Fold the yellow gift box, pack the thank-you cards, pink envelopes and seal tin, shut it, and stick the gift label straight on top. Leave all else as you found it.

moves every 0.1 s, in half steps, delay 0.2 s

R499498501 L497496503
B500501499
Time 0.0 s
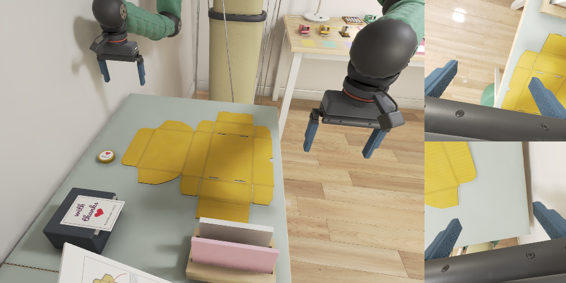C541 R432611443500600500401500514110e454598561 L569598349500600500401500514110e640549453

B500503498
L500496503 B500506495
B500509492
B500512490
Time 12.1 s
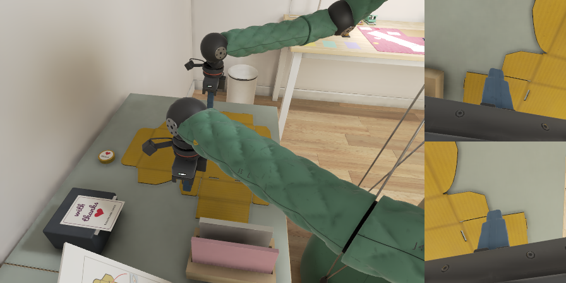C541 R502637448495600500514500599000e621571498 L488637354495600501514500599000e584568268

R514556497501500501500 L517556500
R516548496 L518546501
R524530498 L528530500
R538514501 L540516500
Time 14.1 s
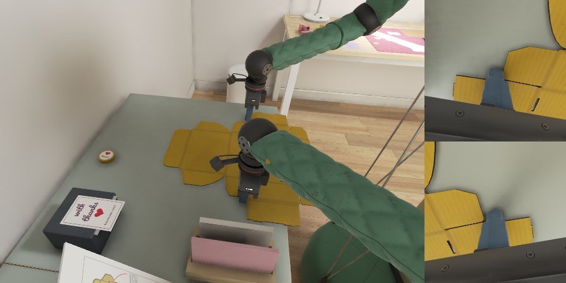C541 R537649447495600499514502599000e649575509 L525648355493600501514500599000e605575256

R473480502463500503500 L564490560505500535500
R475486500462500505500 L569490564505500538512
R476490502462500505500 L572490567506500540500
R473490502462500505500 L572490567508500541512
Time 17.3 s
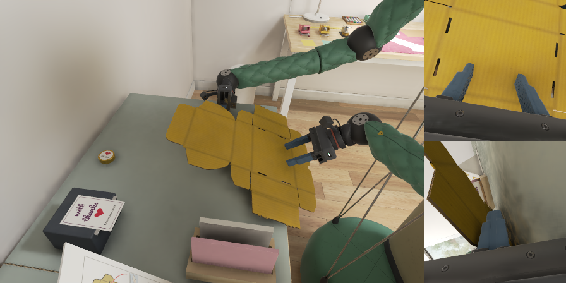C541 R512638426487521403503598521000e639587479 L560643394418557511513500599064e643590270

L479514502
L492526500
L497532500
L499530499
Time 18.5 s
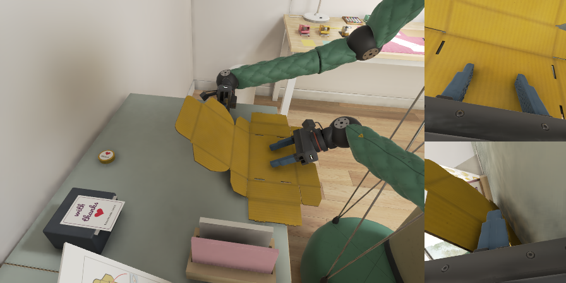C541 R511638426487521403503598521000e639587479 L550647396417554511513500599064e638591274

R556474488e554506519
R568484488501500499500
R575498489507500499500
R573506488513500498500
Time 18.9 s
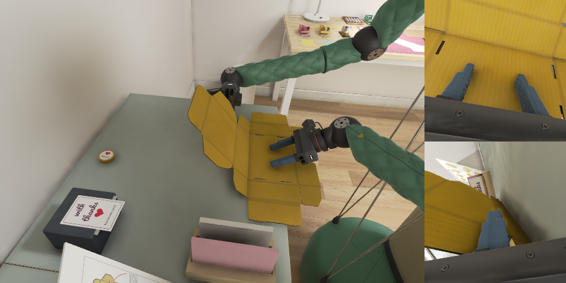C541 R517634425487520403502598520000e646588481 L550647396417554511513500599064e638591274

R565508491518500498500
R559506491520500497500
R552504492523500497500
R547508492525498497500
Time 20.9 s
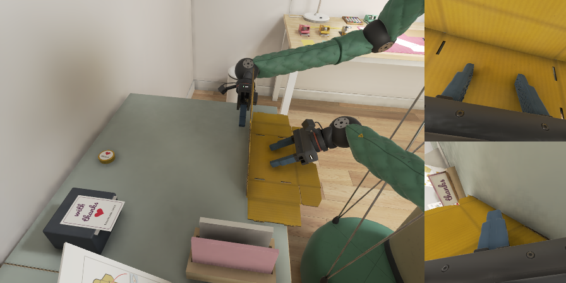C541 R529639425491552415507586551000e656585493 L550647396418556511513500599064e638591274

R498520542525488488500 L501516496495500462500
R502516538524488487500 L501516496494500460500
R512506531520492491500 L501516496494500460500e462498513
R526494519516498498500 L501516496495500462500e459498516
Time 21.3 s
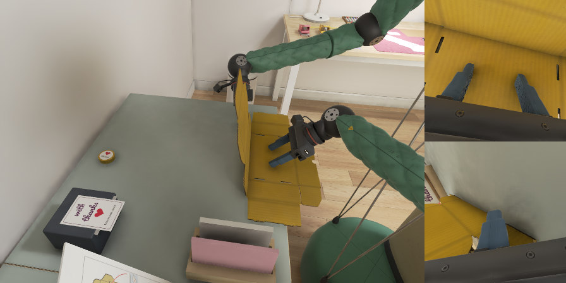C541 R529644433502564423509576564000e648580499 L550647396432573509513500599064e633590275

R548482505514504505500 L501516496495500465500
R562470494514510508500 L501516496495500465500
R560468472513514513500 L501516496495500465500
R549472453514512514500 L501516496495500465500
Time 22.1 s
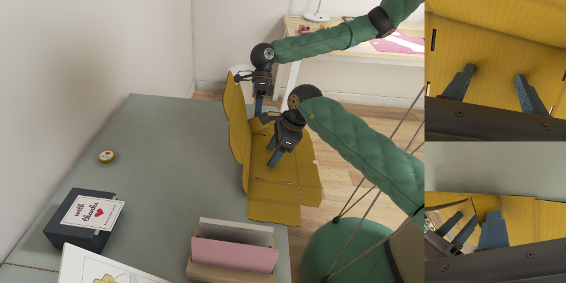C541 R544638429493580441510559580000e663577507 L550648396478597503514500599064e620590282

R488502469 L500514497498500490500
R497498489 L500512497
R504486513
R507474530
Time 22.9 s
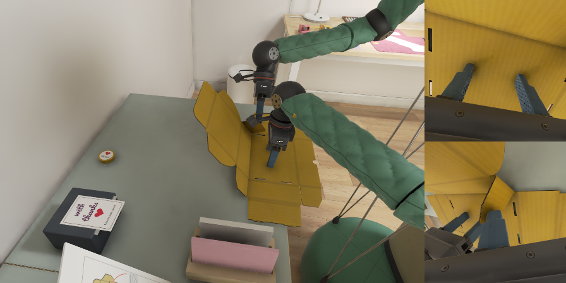C541 R543634425493585447511553584000e660578506 L550648396494600501514500599064e616590286

R504482516
hold
hold
hold
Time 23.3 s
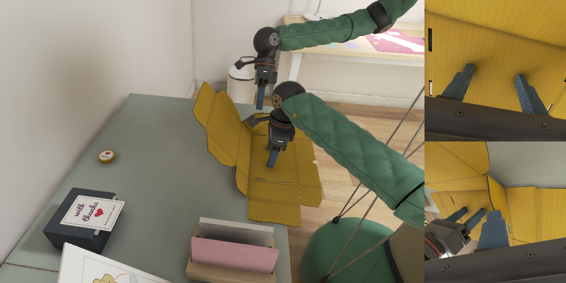C541 R543628432493585447511553584000e662574513 L550648396494600501514500599064e616590286

hold
hold
R500498497
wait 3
R522504488504504507500
R545514480507508515500
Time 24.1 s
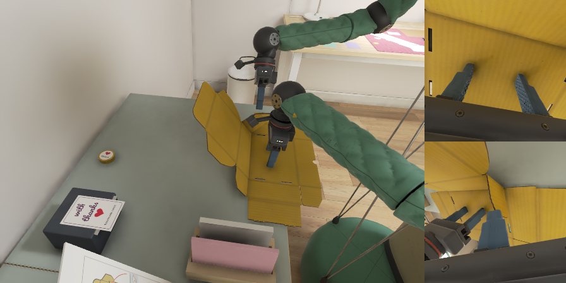C541 R543628432493585447511553584000e662574512 L550648396494600501514500599064e616590286

R570522471509514525500
R582526468510518530500
R587526465512518531500
R586526464513518532500
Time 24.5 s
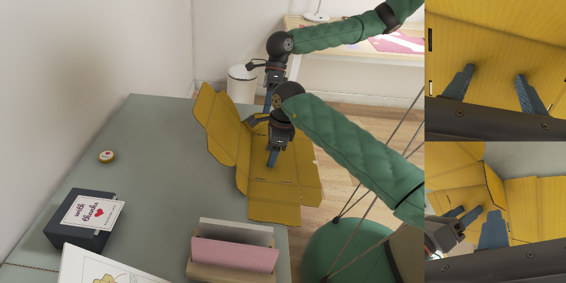C541 R551630429482585451511551585000e674575512 L550648396494600501514500599064e616590286

R587528462513518532500e642510435
R586528464510518532500e649508416
R587528465510518532500e654502399
R587528465512520531500e656494381
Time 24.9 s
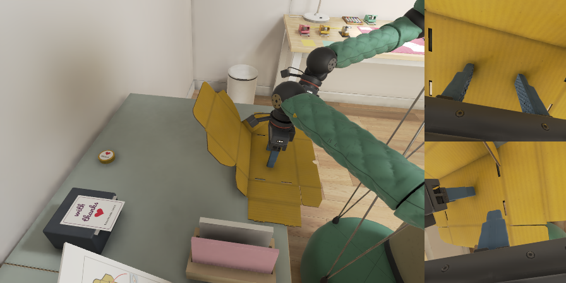C541 R569636422457582462511546588000e701576504 L550648396494600501514500599064e616590286

R577530467512518528500e641490370
R569538467510516527500e621488364
R536558468507510518500
R507576470504506510500
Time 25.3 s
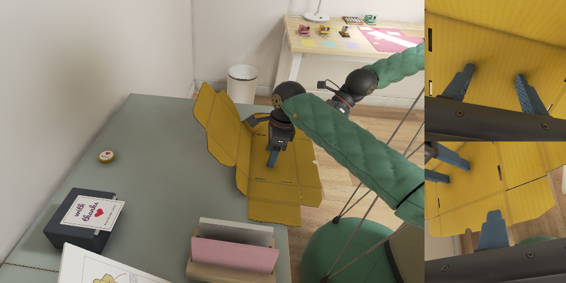C541 R586642415437573475513542590000e732575481 L550648396494600501514500599064e616590287

R479568479
R473544488
R473510496
R482480502
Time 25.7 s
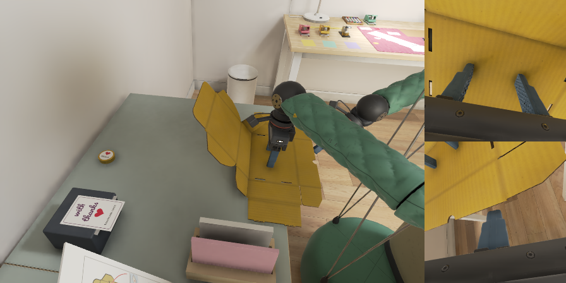C541 R589656410429568480513540591000e739577463 L550648396494600501514500599064e616590287

R493448504
R501430504
R490426507
R475428509
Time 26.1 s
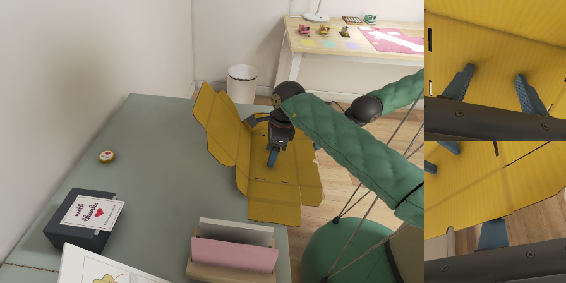C541 R585653410429568481514540591000e736579464 L549648396494600501514500599064e616590287

R456436513e464510532
R442452516
R431472519
R428494519
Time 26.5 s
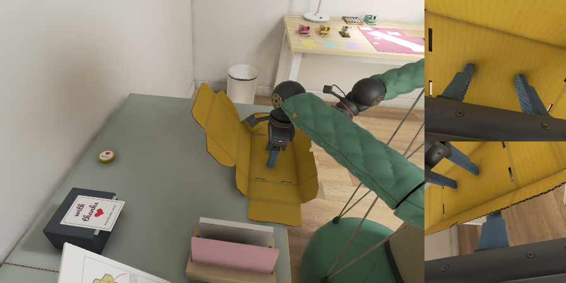C541 R581640411430568481514540591000e734579468 L549648396494600501513500599064e616590287

R438514518
R451524513
R472520509
R494506503500500500500
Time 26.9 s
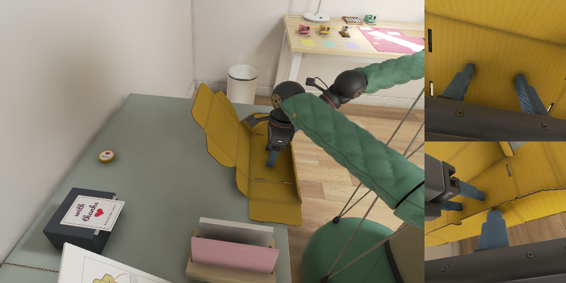C541 R567638415429568480514540591000e722584472 L549648396493600501513500599064e616590287

R516494501496496493500
R531488500491494486500
R544484498490492485500
R552488495489492486500
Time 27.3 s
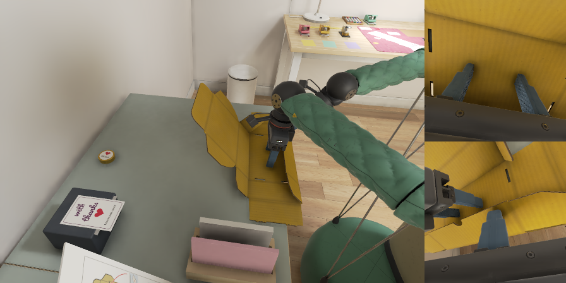C541 R565639416431569479513541590000e718584475 L549648396493600501513500599064e616590287

R565500494493496490500
R569514495497498494500
R557522511499498496500e527474532
R532524536499496493500e496472561
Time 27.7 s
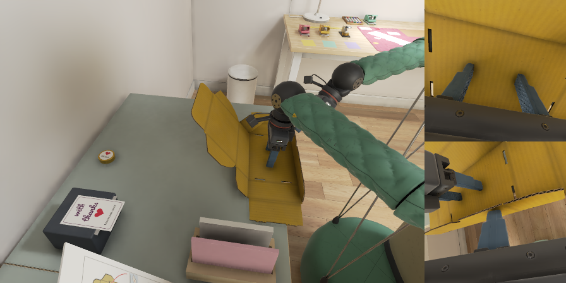C541 R574637416438573471513546588000e721579485 L549648396493600501513500599064e616590287

R515526556498494490500
R508524566498492487500
R492510557498492484500
R475494537497492483500
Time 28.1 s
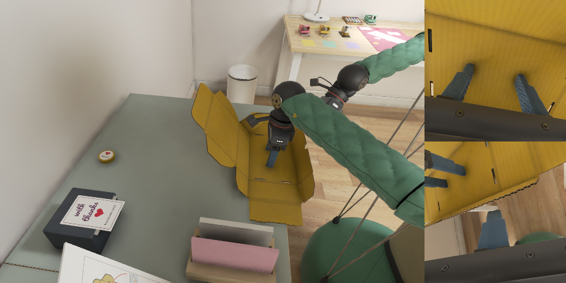C541 R583642422443576468513547588000e723573495 L549648396493600501513500599064e616590287

R459482516497490480500
R452478503497486477500
R449478489497486475500
R454480478497486472500
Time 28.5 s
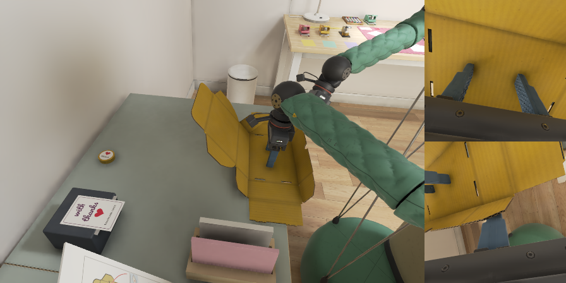C541 R578643431454581464513547587000e711569510 L549648396493600501513500599064e616590287

R466484466497486472500
R471486461495484473500
R482492452495484473500
R491496449495486473500
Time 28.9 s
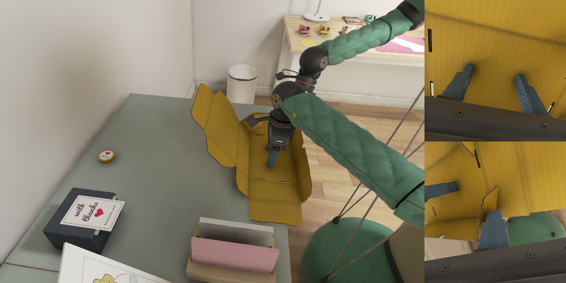C541 R569639428474587458514546588000e690572514 L549648396493600501513500599064e616590287

R498498448495488476500
R504500453497490483500
R505500469498494490500
R503496489
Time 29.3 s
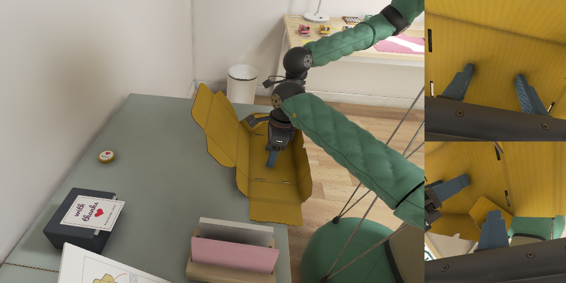C541 R566639419495589454513546588000e675576510 L549648396493600501513500599064e616590286

R503484511
R506474528
R510462547
R509454554
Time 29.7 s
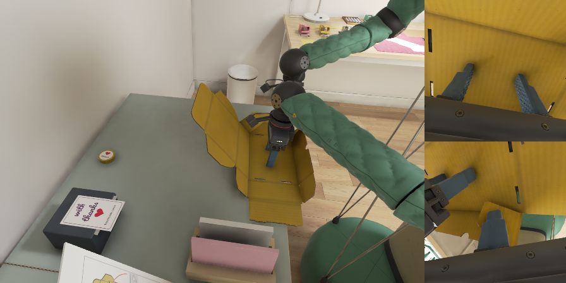C541 R567638416500588453513546588000e672577509 L549648396493600501513500599064e616590287

R509456548
R506468534
R504484516
R501494504
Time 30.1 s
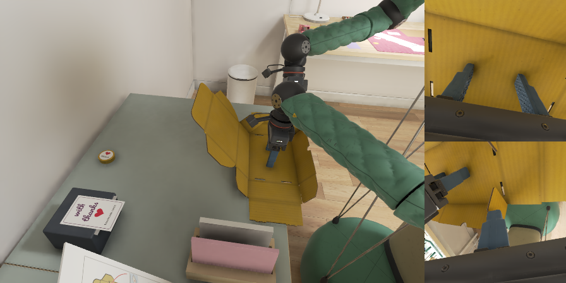C541 R568631425500589453513546588000e675571517 L549648396493600501513500599064e616590286

hold
hold
R506502503497506509500
R510510507495512517500
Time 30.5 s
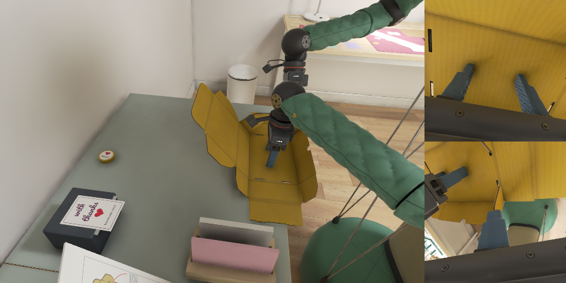C541 R569628429500588453513546588000e676569519 L549648396493600501513500599064e616590286

R516516513493516524500
R516518515492520528500
R519520518492522531500
R517518520492522531500
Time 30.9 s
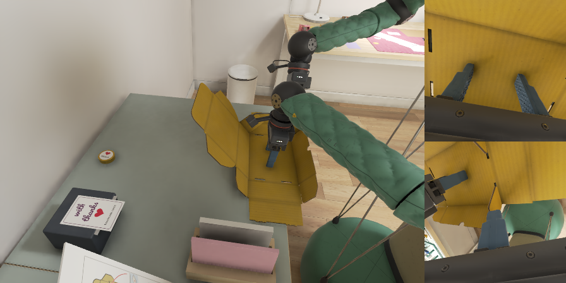C541 R570630430488586451514551585000e685568520 L549648396493600501513500599064e616590286

R517518520490522533500
R516518518490522533500
R519518518492522534500
R517518520492522534500
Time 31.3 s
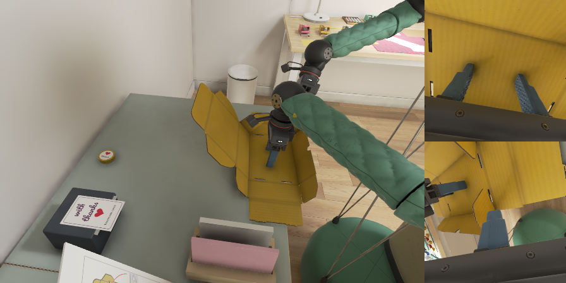C541 R573634435462577449515559579000e703565519 L549648396493600501513500599064e616590286

R519518521492522531500
R519520521492522531500
R516524518493518527500
R512538517493514521500
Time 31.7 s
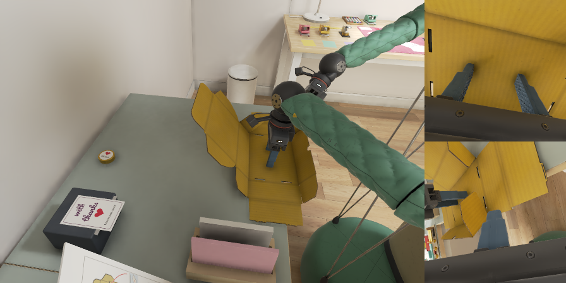C541 R577639439439563452512567573000e720563513 L549648396493600501513500599064e616590286

R503562514496510513500
R494576511499504507500
R480564509
R468542510
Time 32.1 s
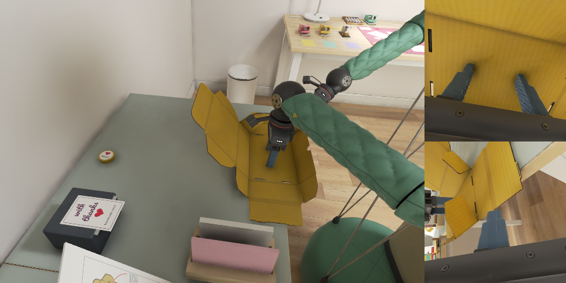C541 R579647443425550457509572569000e723563512 L549648396493600501513500599064e616590287

R463512503
R469486498
R483456486499500499500
R493434479497500500500
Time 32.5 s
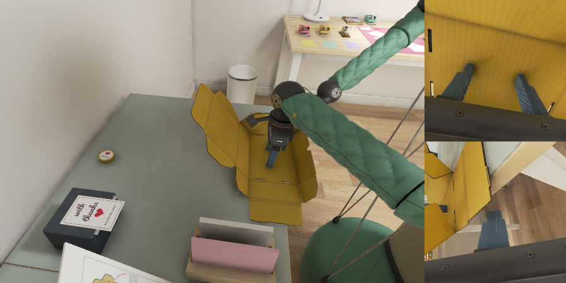C541 R573657445424549457508572569000e711565516 L549648396493600501514500599064e616590286

R500420475494500500500
R498418476492498500500
R496434479494494497500
R496452482500492492500
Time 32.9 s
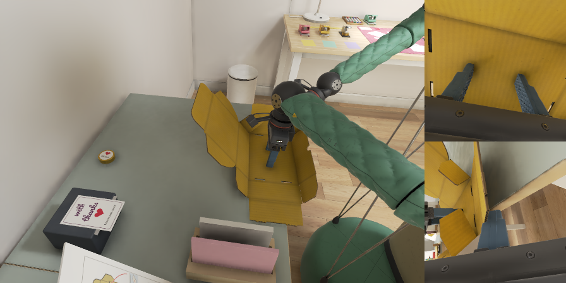C541 R571645442425549456508574567000e717566512 L549648396493600501513500599064e616590286

R497468475507488487500
R497478472510484484500
R495486470513484481500
R494492469515484481500
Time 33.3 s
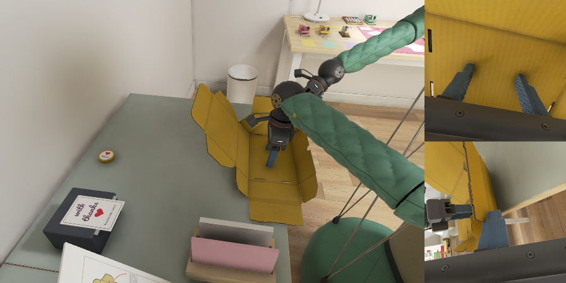C541 R570635437430553452509573567000e717565512 L549648396493600501513500599064e616590287

R494498469515484481500
R491502469514484480500
R490504470515486479500
R493502470515486479500
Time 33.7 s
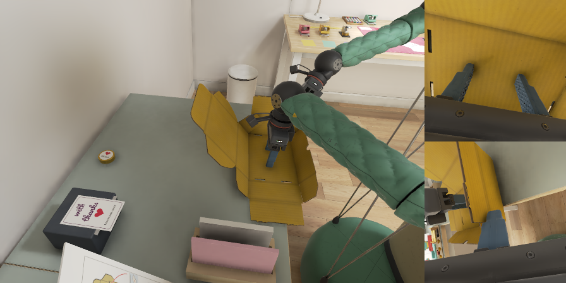C541 R570633432443566451509565576000e711568511 L549648396493600501513500599064e616590287

R495500470515486479500
R497504466515486479500
R495510459514490483500
R494514458511494486500
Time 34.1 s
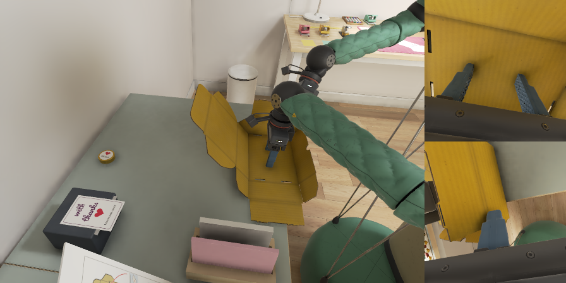C541 R568634427459578453510555583000e700572511 L549648396493600501513500599064e616590287

R497510469
R498504487
R500496514492500503500
R503488537483502506500
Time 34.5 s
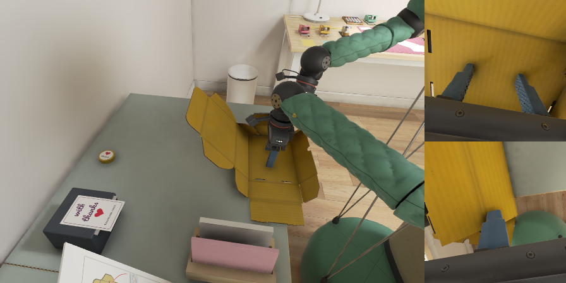C541 R567636420470586458511547587000e691577506 L549648396493600501513500599064e616590287

R511488555483500506500
R518494559487498504500
R533508563497490503500
R549518556507484499500
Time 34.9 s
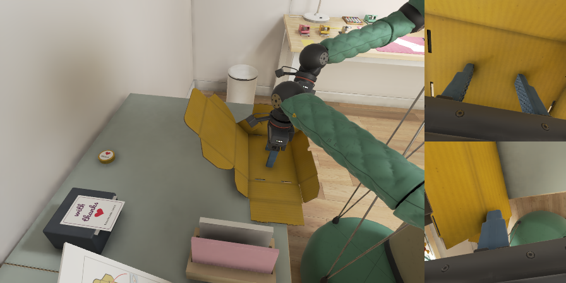C541 R567635426468581451510554583000e694572513 L549648396493600501513500599064e616590287

R560508542513478498500
R560490519513474501500 L506510494
R551474508513472504500 L506498494501500499500e494498494
R537464500513470504500 L508482494
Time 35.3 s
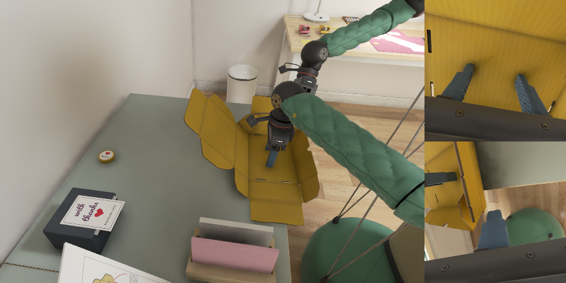C541 R576637438473582450501553585000e697561525 L549648396493600501513500599064e616590286

R515450493514468503500 L508458494504500499500
R500442486514466503510 L508436494506500500500
R487442482516466504506 L508428491506500500500
R484450476516466504512 L506430489506500500494
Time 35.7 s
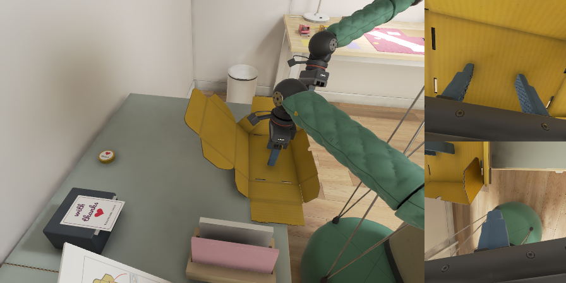C541 R584630439481586453481544588000e695553534 L550645395494600502513499599064e616589284

R473466465516466504500 L500434480508498500500
R463486455514466503521 L493442470513498501486
R456498448514466503500 L484460459516498501500
R456500448516464504510 L473474448517498503489e505482443
